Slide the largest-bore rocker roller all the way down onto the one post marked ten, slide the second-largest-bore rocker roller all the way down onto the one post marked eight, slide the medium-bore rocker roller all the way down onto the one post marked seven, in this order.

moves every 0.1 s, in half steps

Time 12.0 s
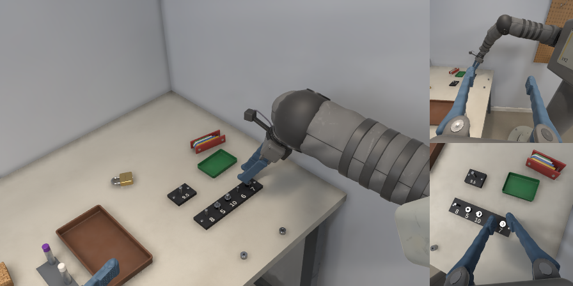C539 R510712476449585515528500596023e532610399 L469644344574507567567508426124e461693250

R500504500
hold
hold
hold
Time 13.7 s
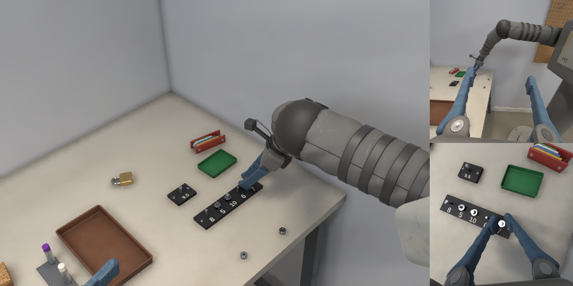C539 R510719476449585515529500596015e532615400 L469644344574507567567508426124e461693250

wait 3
R500494500
R500484500
R500472500
R500464500
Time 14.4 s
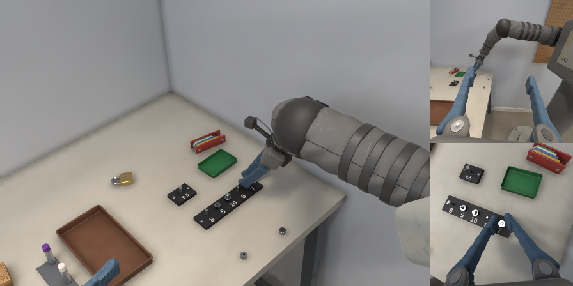C539 R510717476449585515529500596015e532614399 L469644344574507567567508426124e461693250

R500462500
R498466499500498500500
R489474488500492500500
R477482477500484500500
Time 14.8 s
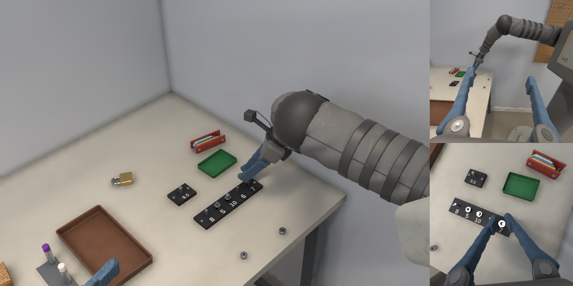C539 R510712476449585515528500596015e531610398 L469644344574507567567508426124e461693250

R458488460500472500500
R444490445500462500500
R432490435500456500500
R429494429500454500500
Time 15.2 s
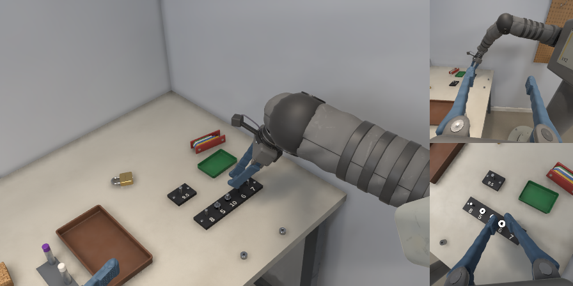C539 R501710468447585505509500600015e529609396 L469644344574507567567508426124e461693250

R429498429498452499500
R426500430499452502500e489504485
R429504429499452502500e489508488
R430508431499452502500e489512488
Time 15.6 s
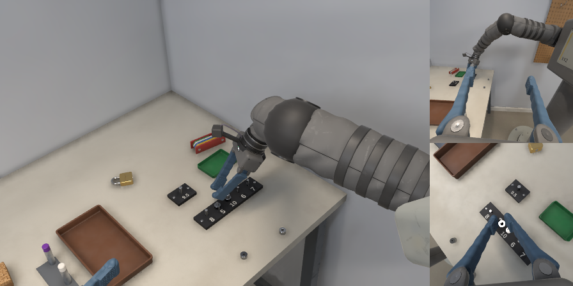C539 R490710457448585491483500599015e527609393 L469644344574507567567508426124e461693250

R439510439500458500500e489516488
R450510451500466500500
R470512468
R483512483
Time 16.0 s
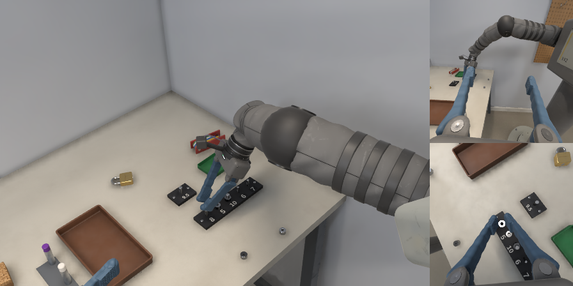C539 R483712449450585482467500594015e525612391 L469644344574507567567508426124e461693250

hold
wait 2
R500502500
hold
hold
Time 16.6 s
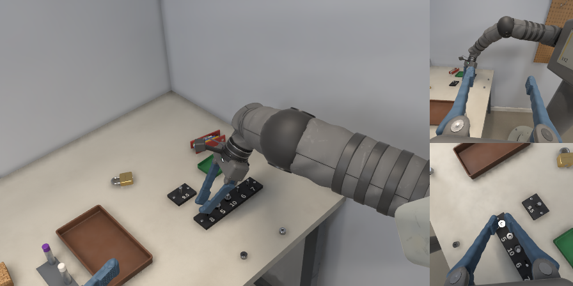C539 R482713449450585482466500594015e525613391 L469644344574507567567508426124e461693250

R502504501
R500508500
R500510500
R500512500
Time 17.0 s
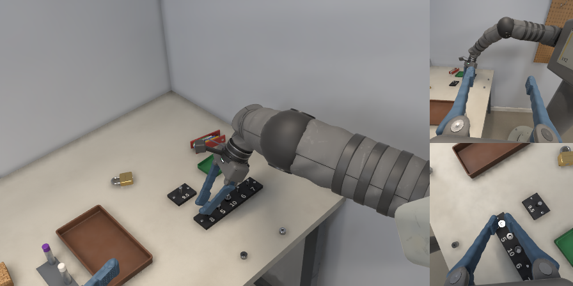C539 R482714449450585482466500594015e525614391 L469644344574507567567508426124e461693250

hold
hold
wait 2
R500508500
R500516500
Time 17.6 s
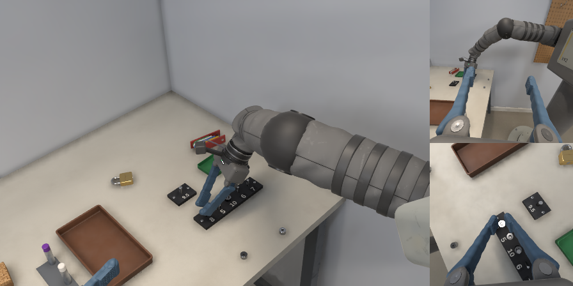C539 R483715449450585482466500594015e525614391 L469644344574507567567508426124e461693250

R500522500
R500522500
R500518500
R500514500
